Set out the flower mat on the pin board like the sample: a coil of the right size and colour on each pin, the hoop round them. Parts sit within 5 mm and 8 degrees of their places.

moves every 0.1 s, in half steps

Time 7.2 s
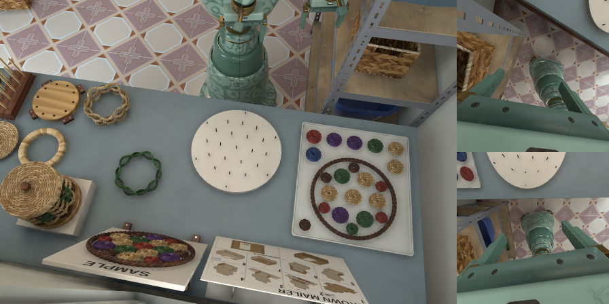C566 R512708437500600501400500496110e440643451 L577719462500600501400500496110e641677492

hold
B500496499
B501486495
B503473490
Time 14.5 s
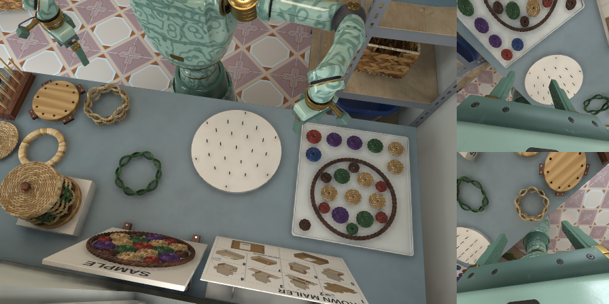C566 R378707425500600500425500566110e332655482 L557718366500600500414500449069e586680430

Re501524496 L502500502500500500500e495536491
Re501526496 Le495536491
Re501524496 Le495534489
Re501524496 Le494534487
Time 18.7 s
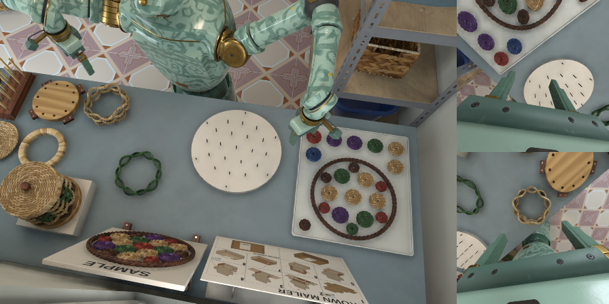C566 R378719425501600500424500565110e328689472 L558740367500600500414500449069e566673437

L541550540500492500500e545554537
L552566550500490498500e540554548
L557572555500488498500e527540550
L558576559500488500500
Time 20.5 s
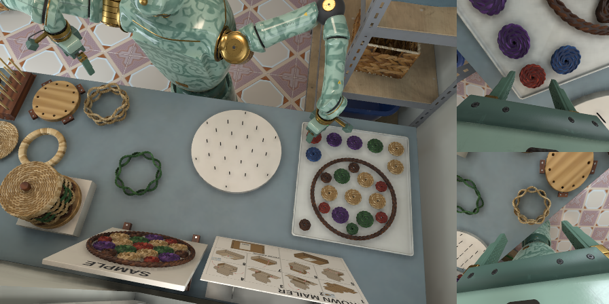C566 R378719425500600500424500565110e328689472 L580779388500600500425500434069e578693453

L500522500
L500522500
L500518500
L500510502
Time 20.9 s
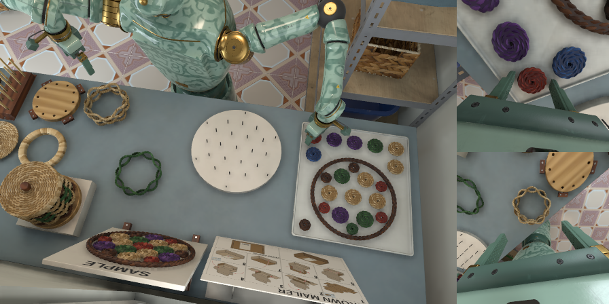C566 R378719425500600500424500565110e328689472 L580784388500600500425500434069e579695452

hold
L500500500
L500500500500500500480
hold
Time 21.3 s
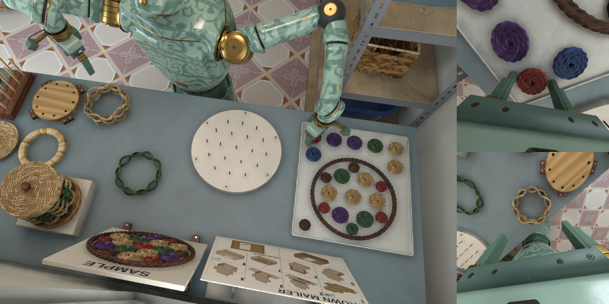C566 R378719425500600500424500565110e328689472 L580784388500600500425500434056e579695451

hold
hold
L500496500
L500478500
L496456499500502500500
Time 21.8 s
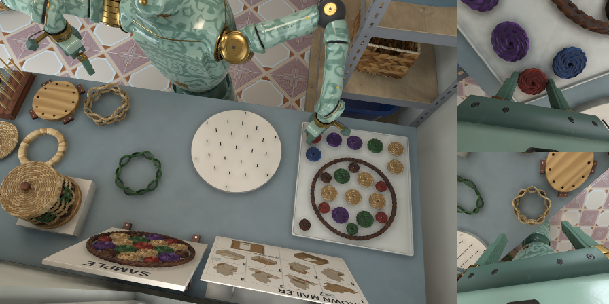C566 R379719425500600500424500565110e328689472 L580783388500600500425500434056e579694452

L480434495500506500500e488478512
L460424484500512500500e487476504
L433442474500516500500e492480483
L408470467500518500500e497488461
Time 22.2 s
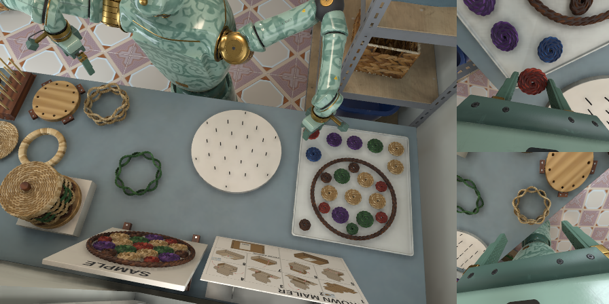C566 R378719425500600500424500565110e328689472 L572769385501600500420500440056e577689452

L394490465500520502500e501496448
L389498468500522502500e503504440
L389500474500522502500e503510434
L388500478500522502500e504516430
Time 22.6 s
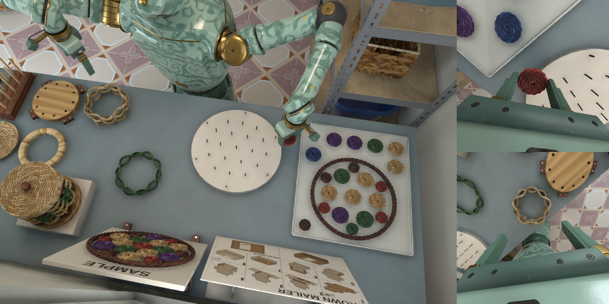C566 R378719425500600500424500565110e328689472 L549768378501600500412501453056e577689440

L387500484500520502500e501522423
L387500488500520502500e498530417
L390500492500520502500e494540412
L391502497500518502500
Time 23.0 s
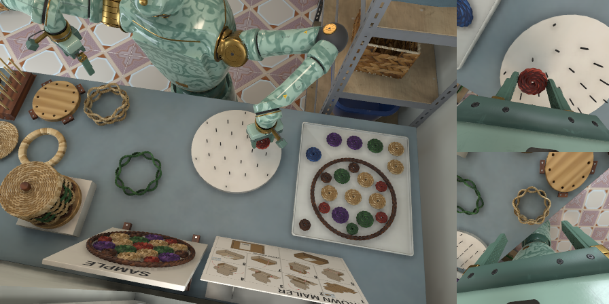C566 R378719425500600500424500565110e328689472 L526768375501600500406501467056e577695423

L403506500500514502500
L421508503500510502500e474520428
L441512504500508502500
L459516502
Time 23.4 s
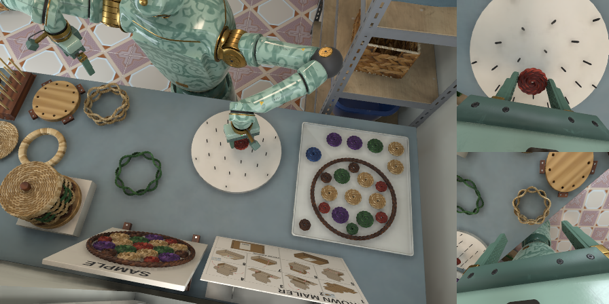C566 R378719425500600500424500565110e328689472 L509770376501600500403501476056e571699407

L478514501
hold
hold
hold
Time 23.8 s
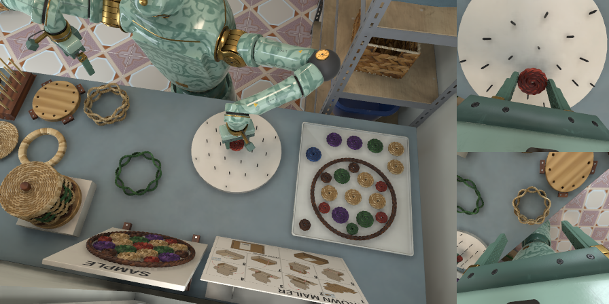C566 R378719425500600500424500565110e328689472 L506772376500600500403500476056e569698404

hold
hold
L502502502
L502504502
L500508502
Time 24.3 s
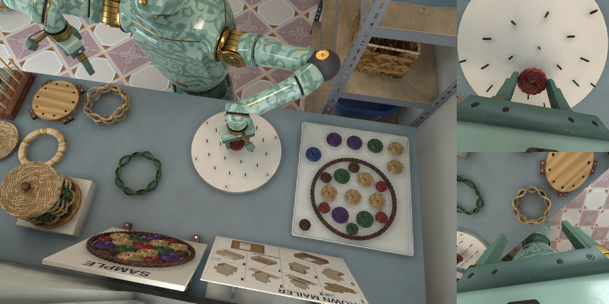C566 R378719425500600500424500565110e328689472 L506772376500600500403500476056e570698404

L500510502
L500510500
L500510500
L500512500
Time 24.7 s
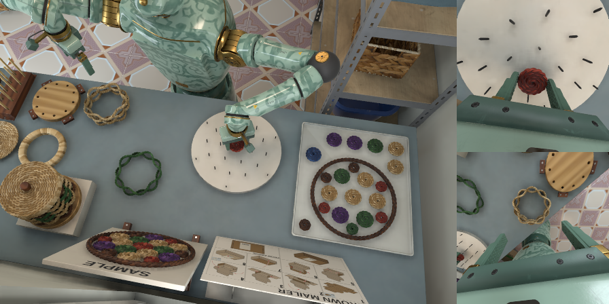C566 R378719425500600500424500565110e328689472 L506775376500600500403500476056e569699403

L500512502
L500510502
L500510502
L500510502
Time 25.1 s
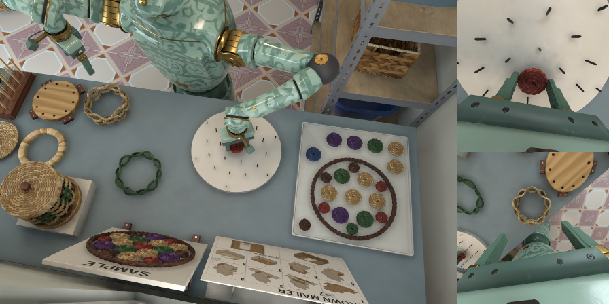C566 R378719425500600500424500565110e328689472 L506777376500600500403500476056e569700403

L502512502
L502512502
L500510502
L500510502
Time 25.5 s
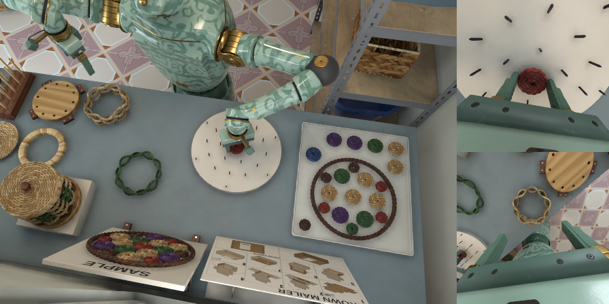C566 R378719425500600500424500565110e328689472 L506780376500600500403500476056e569701402

hold
hold
hold
L500498502500500500510
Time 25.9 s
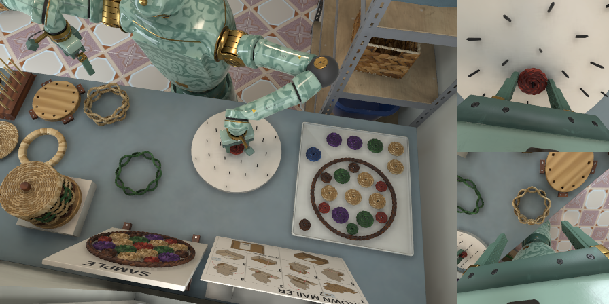C566 R378719425500600500424500565110e328689472 L506781376500600500403500476056e569701401

L500498502500500500506
hold
hold
L502494500
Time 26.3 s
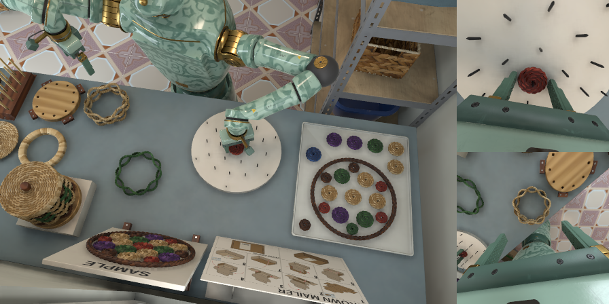C566 R378719425500600500424500565110e328689472 L506780376500600500403500476062e569701401

L502476500e505496509
L506456501e513496520
L528448502e527520536
L546448503e539522554
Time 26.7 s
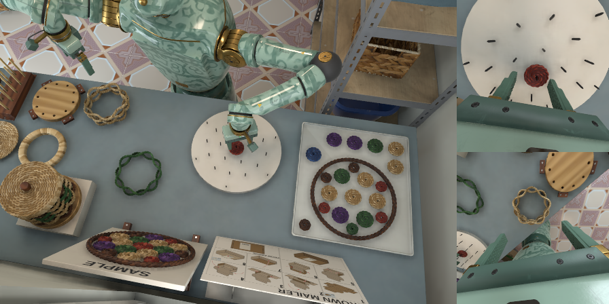C566 R378719425501600500424500565110e328689472 L509772376500600500403500476062e572702406

L562464503e529486567
L576482503500498498500e519454577
L591492503500496498500e514452585
L601496502e510462584
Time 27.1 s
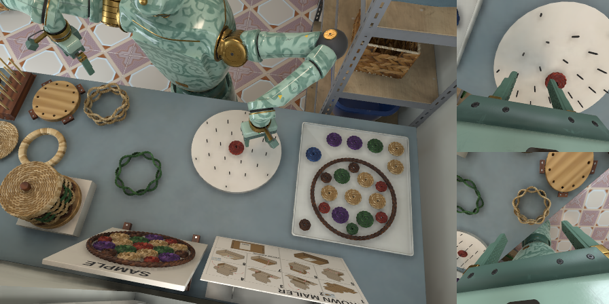C566 R378719425501600500424500566110e328689472 L526768376500600500403500474062e577697422

L609498501500496498500e507472582
L611500502500496498500e504480573
L613500504500496498507e503488563
L613500504500496498500e503496553
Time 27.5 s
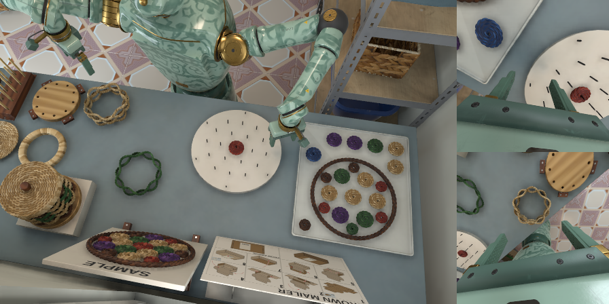C566 R378719425501600500424500565110e328689472 L549768377500600500404500471069e578692438

L615500502500496498500e502500543
L613500502500496498500e502504531
L613498502500496498500e503508523
L613498502500496498500e504512515
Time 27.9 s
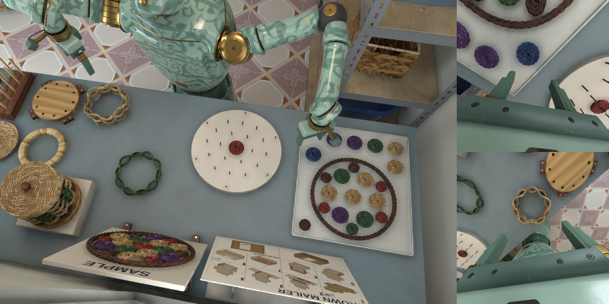C566 R378719425501600500424500565110e328689472 L573768377499600500405499469069e579694446

L613500502500496498500e505514507
L609500501500496498500e506516499
L611500502e507520491
L613498502500496498500e508522483
